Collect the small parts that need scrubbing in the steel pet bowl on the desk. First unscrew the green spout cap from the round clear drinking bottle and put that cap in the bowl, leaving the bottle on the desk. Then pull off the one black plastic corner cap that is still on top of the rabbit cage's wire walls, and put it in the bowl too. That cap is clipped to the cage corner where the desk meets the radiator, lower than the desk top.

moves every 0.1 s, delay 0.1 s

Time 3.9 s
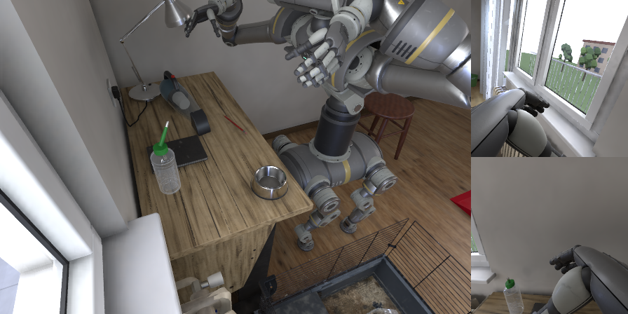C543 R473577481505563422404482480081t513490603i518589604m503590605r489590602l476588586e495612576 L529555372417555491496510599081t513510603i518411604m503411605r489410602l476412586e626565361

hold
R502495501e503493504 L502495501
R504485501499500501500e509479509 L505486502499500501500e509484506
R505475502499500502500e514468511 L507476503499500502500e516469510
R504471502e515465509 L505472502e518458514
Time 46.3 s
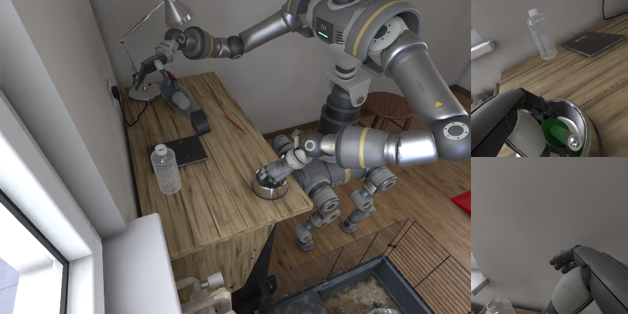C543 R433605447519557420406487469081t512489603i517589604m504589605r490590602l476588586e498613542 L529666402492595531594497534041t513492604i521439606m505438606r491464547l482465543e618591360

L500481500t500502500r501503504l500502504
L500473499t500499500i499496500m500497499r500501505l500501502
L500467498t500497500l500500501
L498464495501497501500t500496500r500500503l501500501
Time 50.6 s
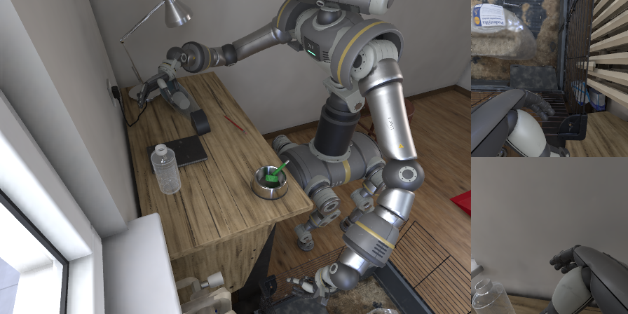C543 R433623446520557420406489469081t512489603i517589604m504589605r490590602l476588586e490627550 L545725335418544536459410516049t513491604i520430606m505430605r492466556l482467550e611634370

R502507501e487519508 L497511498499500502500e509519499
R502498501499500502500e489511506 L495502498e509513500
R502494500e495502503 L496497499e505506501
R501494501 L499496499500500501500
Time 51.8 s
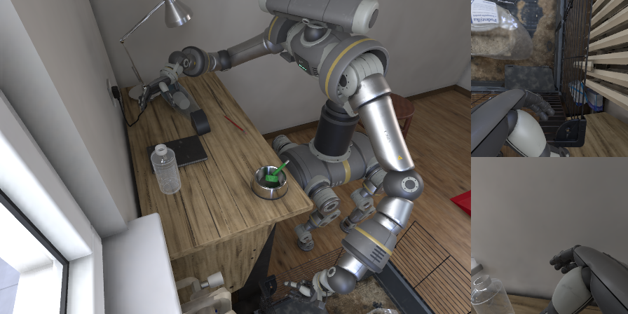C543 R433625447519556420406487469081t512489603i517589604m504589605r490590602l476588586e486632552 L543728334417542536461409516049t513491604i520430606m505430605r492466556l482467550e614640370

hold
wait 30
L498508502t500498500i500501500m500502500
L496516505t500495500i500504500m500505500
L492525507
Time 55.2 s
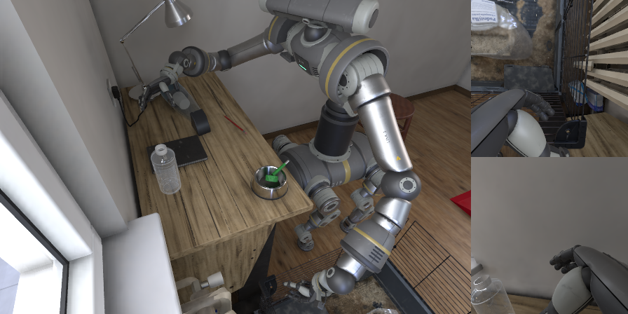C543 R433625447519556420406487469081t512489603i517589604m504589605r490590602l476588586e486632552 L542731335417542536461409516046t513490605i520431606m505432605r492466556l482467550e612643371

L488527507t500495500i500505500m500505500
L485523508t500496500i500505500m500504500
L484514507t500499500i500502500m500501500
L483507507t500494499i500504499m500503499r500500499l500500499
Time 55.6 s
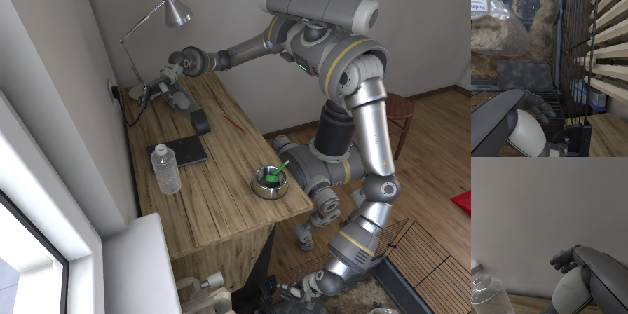C543 R433625447519556420406487469081t512489603i517589604m504589605r490590602l476588586e486632552 L537740338417542536461409516035t513485605i520437606m505437605r492466556l482467550e603650375

L483503507t499500500i500501500m500501500r500499500l499500500
L487501506t500497500i500503500r500499500l499500500
L491500504t500490498i500506499m500505499r500500499l500500499
L495500502t500499500i500500499m500500501r500501500l501500500
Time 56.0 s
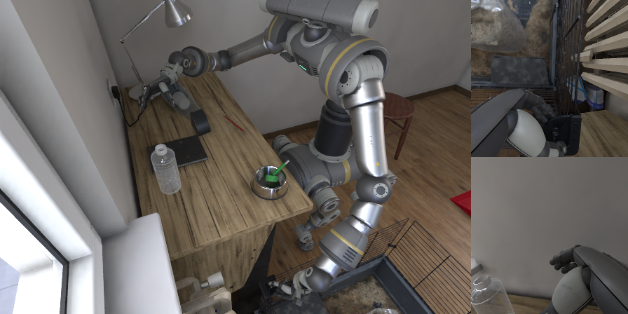C543 R433625447519556420406487469081t512489603i517589604m504589605r490590602l476588586e486632552 L531741341417542536461409516029t513481604i520440605m505439605r492466555l482467550e600651376

Lt500502500i500498500m500499500
Lm500497501r500500501
hold
hold
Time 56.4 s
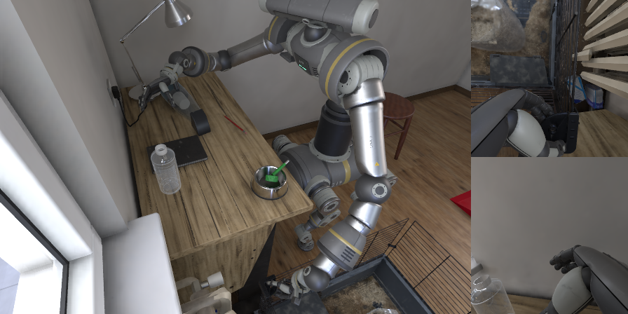C543 R433625447519556420406487469081t512489603i517589604m504589605r490590602l476588586e486632552 L530741341417542536461409516032t513483604i520439605m505438605r492466556l482467550e600651376

hold
Lt500497500i500503500m500503500
Lt500495500i500505500m500505500
Li500505500m500505500
Lt500496500i500505500m500505500
Lt500497500i500505500m500505500
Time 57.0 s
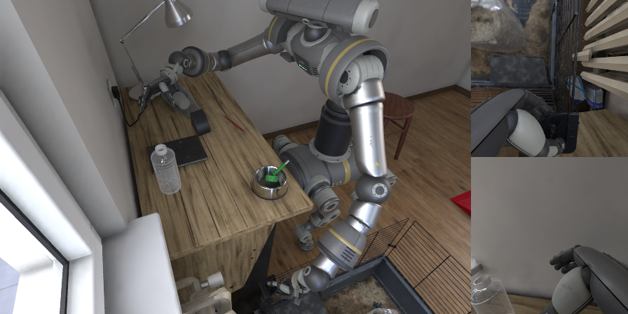C543 R433625447519556420406487469081t512489603i517589604m504589605r490590602l476588586e486632552 L530741341417542536461409516022t513478604i520444605m505443605r492466556l482467550e600651376

Lt500497500i500505500m500505500
Lt500497500i500505500m500505500
Lt500497500i500505500m500506500
Lt500497500i500505500m500506500
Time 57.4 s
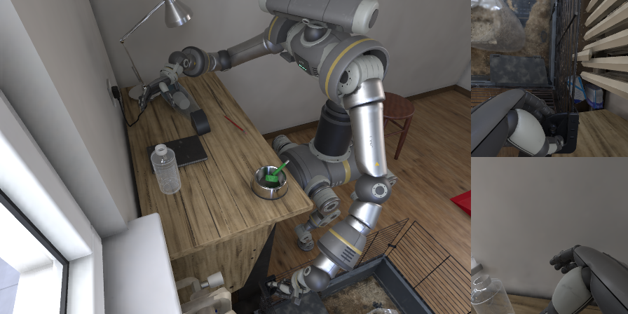C543 R433625447519556420406487469081t512489603i517589604m504589605r490590602l476588586e486632552 L530741341417542536461409516013t513475604i520450606m505450606r492466556l482467550e600651376

Lt500496500i500506500m500506500
Li500506500m500506500
Lt499496500i500501499m500500499
Lt499496500
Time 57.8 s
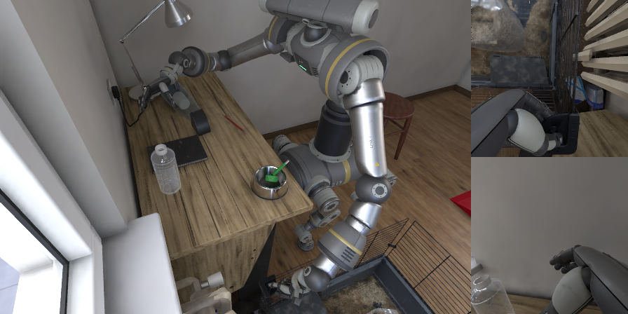C543 R433625446519556420406487469081t512489603i517589604m504589605r490590602l476588586e486632552 L531741341417542536461409516005t513471604i521453606m505454606r492466556l482467550e600651376

Lt500496500i499500499m500499499
L500499500t500496500
L500498500t500496500
L501496500t500496500
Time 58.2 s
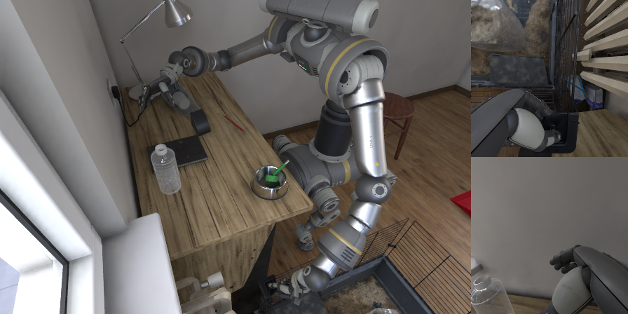C543 R433625447519556420406487469081t512489603i517589604m504589605r490590602l476588586e486632552 L530741341417542536461409516003t513467604i520451606m505451606r492466556l482467550e600651376

L500494500t501488495i499508497m500508496r500500499
L500492499t504474486i497517493m499516491r500500497l500500498
L501489499t506464474i495523489m498522487
L501490500i495520490m498519488
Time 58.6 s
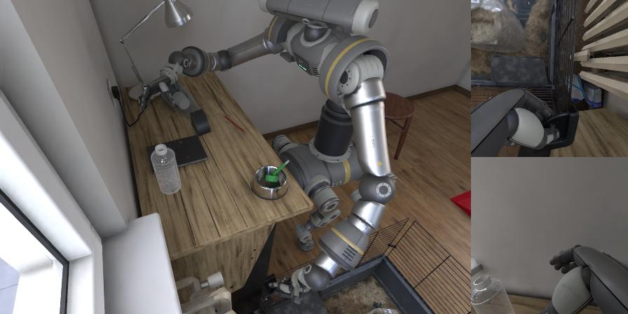C543 R433624447519556420406487469081t512489603i517589604m504589605r490590602l476588586e486632552 L530737341417542536461409516000t512463603i521454605m504453605r492466553l482467548e603649374

L500487500m499520488r500500498l501500498
L501485500r500500498
L501485500r500500498l501500498
L500487500
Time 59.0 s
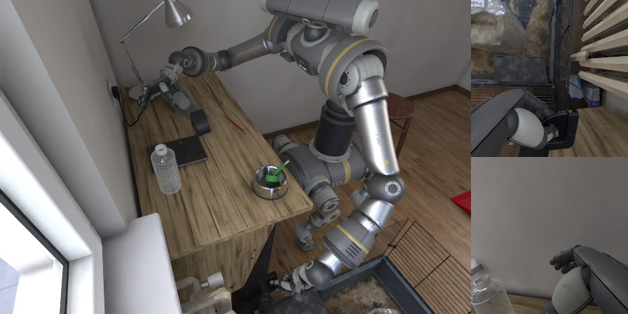C543 R433625447519556420406487469081t512489603i517589604m504589605r490590602l476588586e486632552 L531731341417542536461409516000t512462603i520453605m506453606r492466551l483467546e607645372

L500490500i495521489r500500498l500500498
L500493500
hold
Lm497521487r500499498l500499499
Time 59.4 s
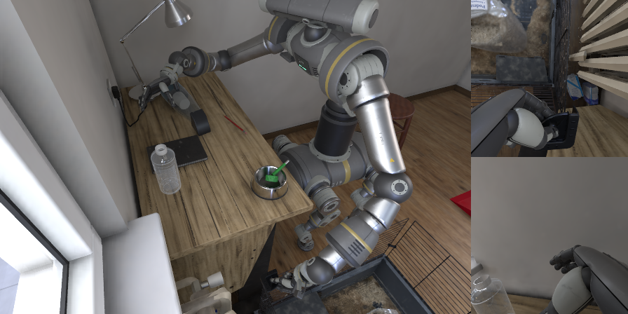C543 R433625447519556420406487469081t512489603i517589604m504589605r490590602l476588586e486632552 L530728341417542536461409516000t512462603i521453605m506452606r492467550l483467544e609643371

hold
hold
hold
Lt507466476r499499499l500499499
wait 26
Lt508466476m497521486r500499499
hold
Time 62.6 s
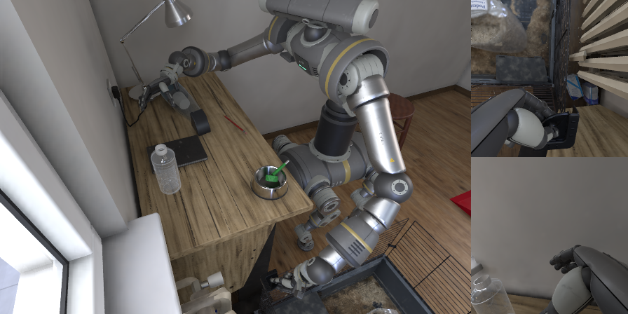C543 R433625447519556420406487469081t512489603i517589604m504589605r490590602l476588586e486632552 L530728341417542536461409516000t513462603i521453605m506453606r491465547l482465543e609643371

hold
hold
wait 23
R501496500 L499497500
R501486500500500501500e502486501 L497488499499500501500e501496505
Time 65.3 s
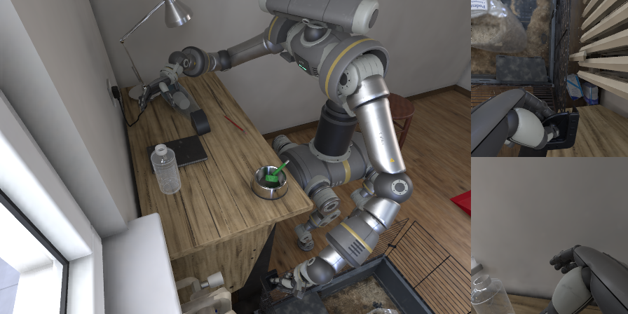C543 R433625447519556420406487469081t512489603i517589604m504589605r490590602l476588586e486632552 L530728341417542536461409516000t513462603i521453605m506453605r491464547l482465543e609643371

R502474501499500502500e506472501 L496477498499500502500e501494512
R503466502e509465500 L497470499499500502500e500491516
R502473501e509466498 L501474501e500490516
R499482499e509469497 L502479501e498491515
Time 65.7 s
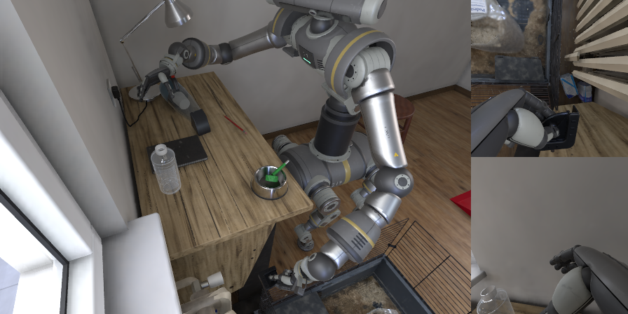C543 R434612447517556419406484469081t512489603i517589604m504589605r490590602l476588586e489618552 L529718341416540535464409518000t513462603i521453605m506453605r491464547l482465543e610639376

R498488499501500499500e510472496 L503485501501500498500e493492516
R498496499501500499500e511477495 L505494502e487494517
R498506499501500498500 L504503503501500498500e489500512
hold
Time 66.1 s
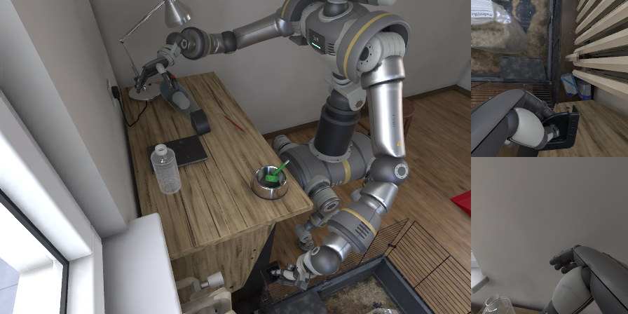C543 R434608447518556419406486469081t512489603i517589604m504589605r490590602l476588586e493609550 L530712341416542536462409517000t513462603i521453605m506453605r491464547l482465543e606637383

hold
hold
hold
R500499500
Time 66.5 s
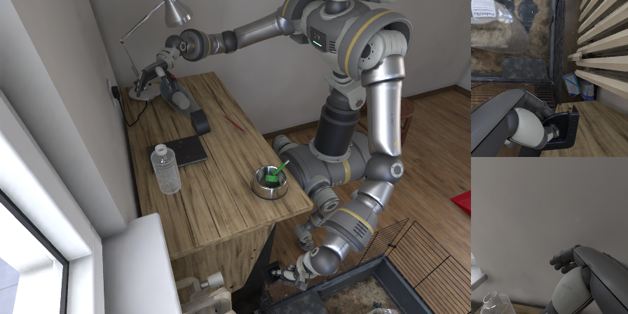C543 R434610447519556420406487469081t512489603i517589604m504589605r490590602l476588586e492610550 L531713341417542536461409517000t513462603i521453605m506453605r491464547l482465543e606638383

Lt507468478m498520487
L500496499499503502500t506472482i495518491m498518489
L501490499498507503500t506475485i495516492m498517490
L502482498496513506500t505477487i496515493m499515491
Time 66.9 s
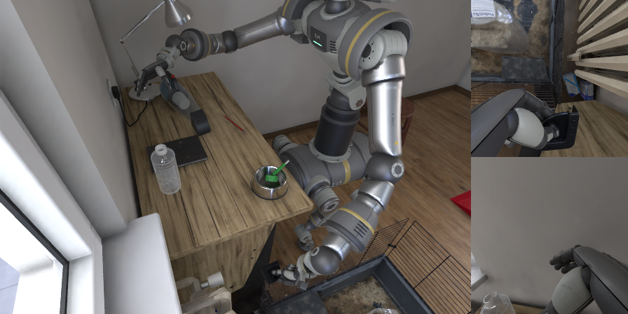C543 R433610447519556420406487469081t512489603i517589604m504589605r490590602l476588586e492610550 L531712341417541538463409518000t513463603i521453605m505453605r491464547l482465543e607637382

L502473497493519509500t505478488i495514494m499514492
L503464497491526511500t504478489i493511495
L503459498489530513500t505479489m499513493
L503457499488532513500t504480490m499511494
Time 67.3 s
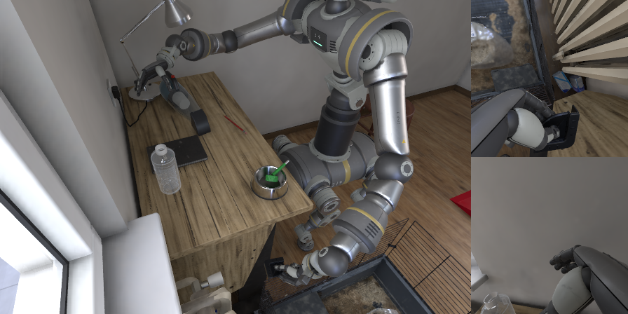C543 R433610447519556420406487469081t512489603i517589604m504589605r490590602l476588586e492610550 L532700341427536558484408537000t513464603i519453606m505454605r491464547l482465543e612633378

L503456500488533512500
L502456501487533511500
L500458503487533511500m501509495
L498460506487534510500
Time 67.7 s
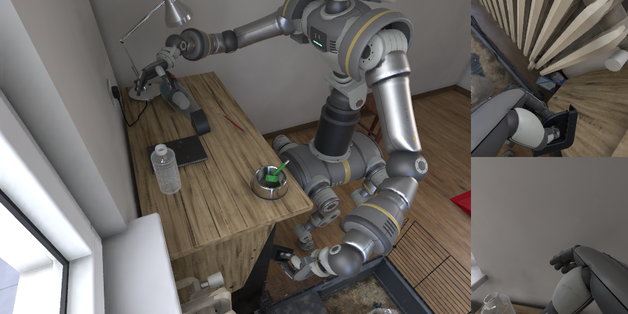C543 R433610446519556420406487469081t512489603i517589604m504589605r490590602l476588586e492610550 L534682342455539580521417552000t513464603i519453606m503455605r491464547l482465543e614626373

L497460509487534508500t504480490
L495462512487534506500t503480490
L494463515487534505500
L492466518487535505500
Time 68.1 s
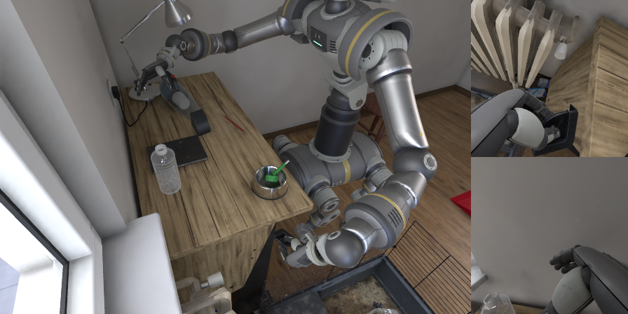C543 R433610446519556420406487469081t512489603i517589604m504589605r490590602l476588586e492610550 L534666346492552585555431547000t514464603i519453606m505454605r491464547l482465543e612620368

L491468521487535504500
L491470524487534503500
L491471526487534503500
L491473527488534504500
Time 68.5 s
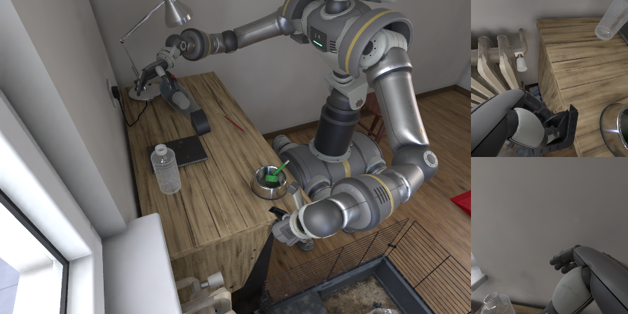C543 R433610446519556420406487469081t512489603i517589604m504589605r490590602l476588586e492610550 L532653355529568567578442525000t513464603i519453606m505454605r491464547l482465543e607615365

L491476528488534504500
L491479529488534504500
L492481529488535504500t502480491m499509496
L494484529488535505500e487492496
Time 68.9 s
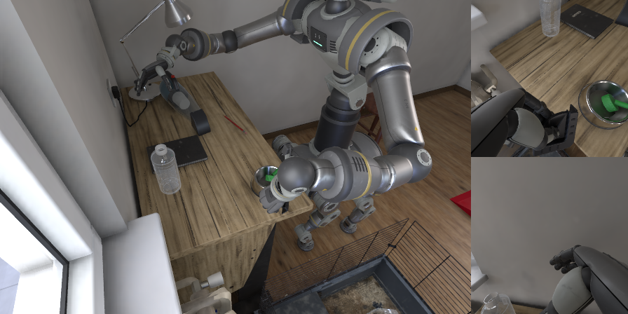C543 R433610446519556420406487469081t512489603i517589604m504589605r490590602l476588586e492610550 L529643366550580532586449493000t513464603i519453606m505454605r491464547l482465543e600613364

L495487529488534505500e490488494
L497490527489534505500e491491496
L498493527490535505500e491494498
L500497527492535506500e494492497
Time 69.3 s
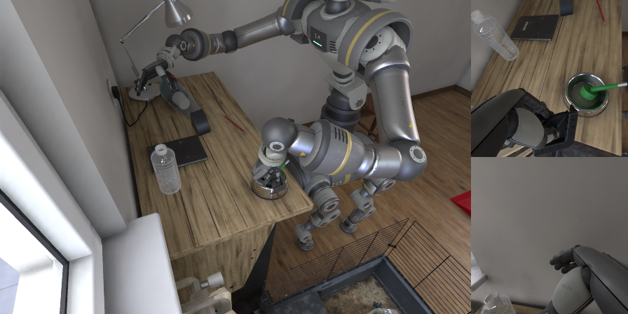C543 R433610447519556420406487469081t512489603i517589604m504589605r490590602l476588586e492610550 L527638377550586491577451459000t513464604i519453605m504454605r491464547l482465543e596609362

L501501526493535506500e496495498
L503505525493536505500
L504508525494536505500
L506511525496536505500
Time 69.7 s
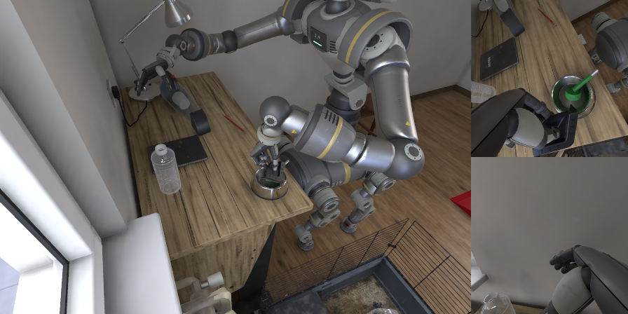C543 R433610446519556420406487469081t512489603i517589604m504589605r490590602l476588586e492610550 L527639387529586459550450430000t513464604i519453605m504454605r491464547l482465543e595609362

L507514525497536505500t502480490i498512495
L507514523498533504500
L507513520499528503500
L506510515500521502500
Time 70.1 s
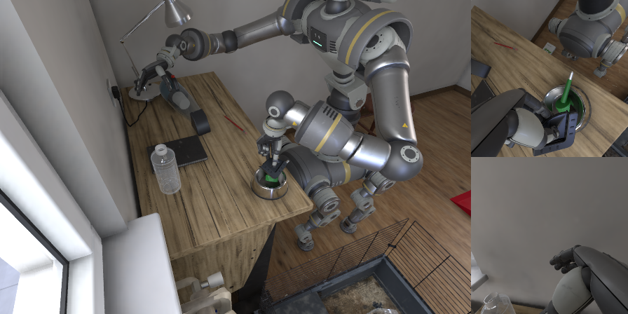C543 R433610447519556420406487469081t512489603i517589604m504589605r490590602l476588586e492610550 L529645397499585448514448415000t512464604i519453606m504454605r491464547l482465543e596611363

L504506510500514502500
L502503505500507501500
hold
hold
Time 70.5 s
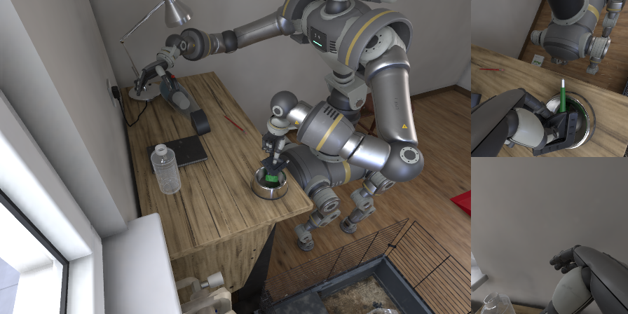C543 R433610447519556420406487469081t512489603i517589604m504589605r490590602l476588586e492610550 L530647400488585449499448414000t512464604i519453606m504454605r491464547l482465543e597612363

hold
hold
Lt501480490
hold
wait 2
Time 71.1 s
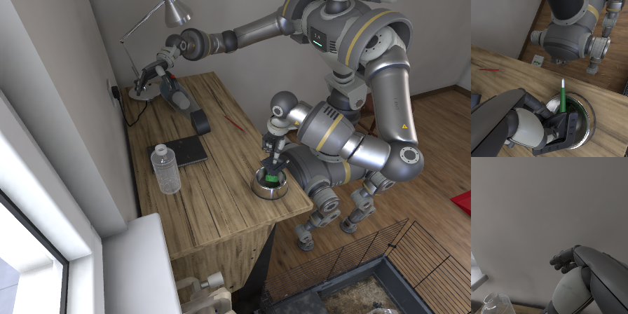C543 R433610446519556420406487469081t512489603i517589604m504589605r490590602l476588586e492610550 L530647400488585449500448414000t512464604i519453605m504454606r491464547l482465543e597612363

hold
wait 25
Lt500480490m500509495
hold
hold
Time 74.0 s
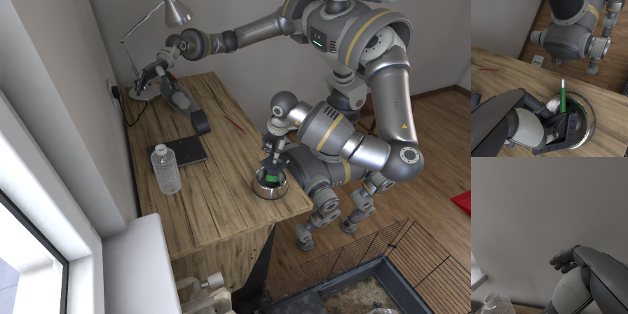C543 R433610446519556420406487469081t512489603i517589604m504589605r490590602l476588586e492610550 L530647400488585449500448414000t511464603i519453605m504453606r491464547l482465543e597612363

L500504500
L500510500
L500517500501501500500
L500522500
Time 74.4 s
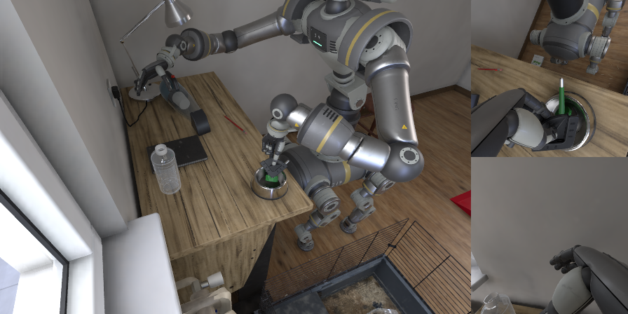C543 R433610447519556420406487469081t512489603i517589604m504589605r490590602l476588586e492610550 L530651400488585449499449414000t510463603i519453605m504452606r491464547l482465543e598613364

L500521499
L500517500
L500512500t503481490i499511495m500511494
L500509500
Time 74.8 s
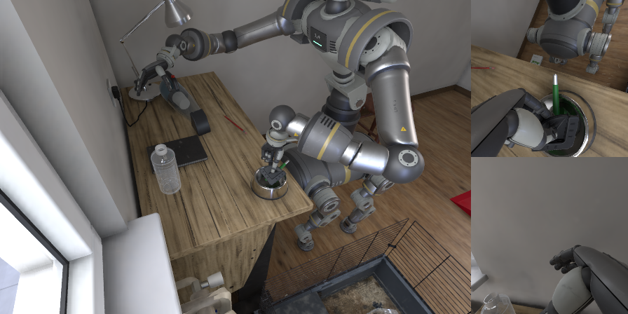C543 R433610446519556420406487469081t512489603i517589604m504589605r490590602l476588586e492610550 L530658400488586450499449414000t510463603i519454605m504452606r491464547l482465543e600615365

hold
hold
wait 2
Lt502485493i499507497m500508496
Lt501495498i500502499m500503499
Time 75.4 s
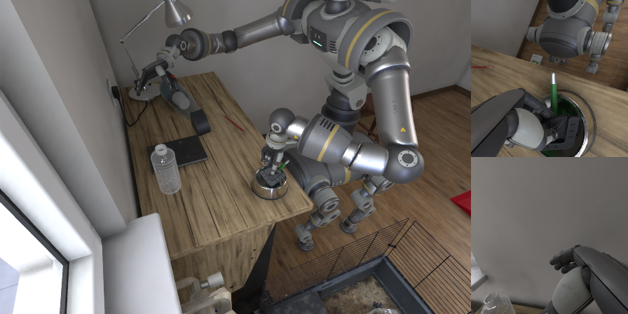C543 R433610446519556420406487469081t512489603i517589604m504589605r490590602l476588586e492610550 L530660400488586450499449414000t510464603i520454605m504453606r491464547l482465543e600615365

Lt500501500i500499500m500499500
hold
L500500500500499500500i499499500m500499500
Lt500501500
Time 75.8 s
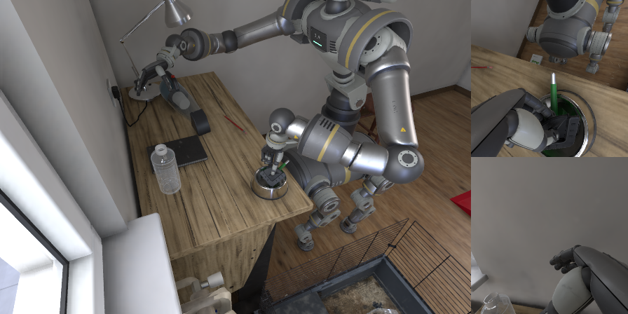C543 R433610446519556420406487469081t512489603i517589604m504589605r490590602l476588586e492610550 L530660400488586450499449414002t511466603i520453605m504451606r491464547l482465543e600615365

L500497502500500500500t500503500i500497500m500497500
L501494503500501500500t500508500i500493500m500493499r500501502l500501501
L501489505t501511500i500491500m500491499r500501503l500501503
L501485507t502510501i500493500m501494500r500502506l501502504
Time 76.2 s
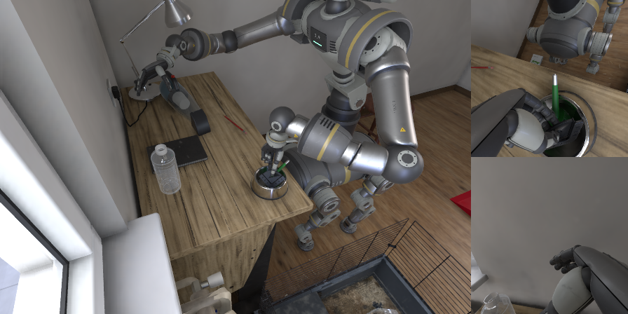C543 R433610446519556420406487469081t512489603i517589604m504589605r490590602l476588586e492610550 L531658401488585450499449414011t511470603i520448605m504447605r492465548l482466543e599615365

L501483508m501497500r500500504l500501505
L502481508r500500502l500500503
L502474507r500500502l500500502
L502469507l500500501
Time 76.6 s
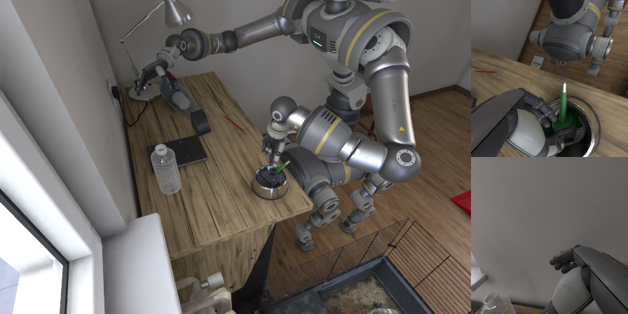C543 R433610446519556420406487469081t512489603i517589604m504589605r490590602l476588586e492610550 L531650404488586450499449414024t512479604i520443605m505442605r492465552l482467548e596614364

L501472506l500500501
L501479504r500500502l500500501
L500489502
L500496500l501500501
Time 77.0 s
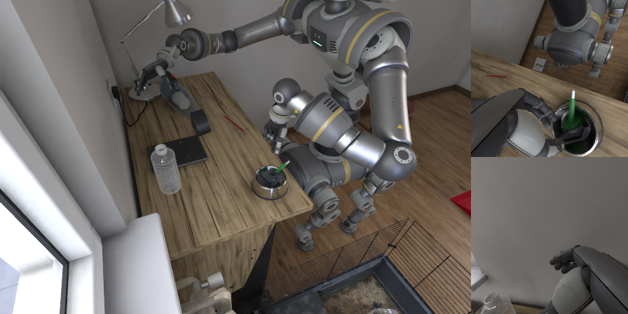C543 R433610446519556420406487469081t512489603i517589604m504589605r490590602l476588586e492610550 L532639406488585450499449414024t512479604i520443605m505442605r492466554l482467549e593612363

hold
L500500500
hold
hold
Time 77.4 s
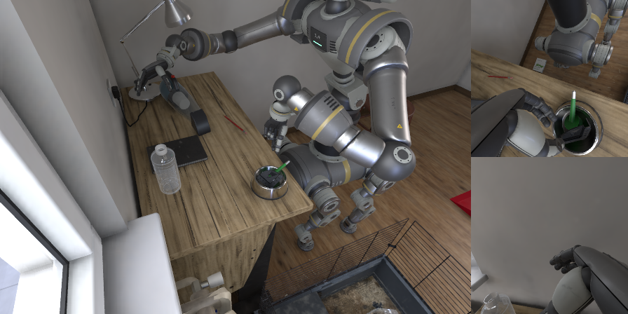C543 R433610446519556420406487469081t512489603i517589604m504589605r490590602l476588586e492610550 L532639406488586450499449414024t512479604i520443605m505442605r492466555l482467550e593612363

hold
hold
hold
hold
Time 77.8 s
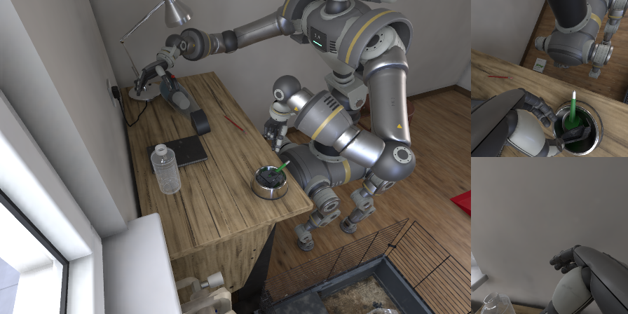C543 R433610447519556420406487469081t512489603i517589604m504589605r490590602l476588586e492610550 L532639406488586450499449414024t512479604i520443605m505442605r492466555l482467550e593612363

hold
hold
hold
hold
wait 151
done
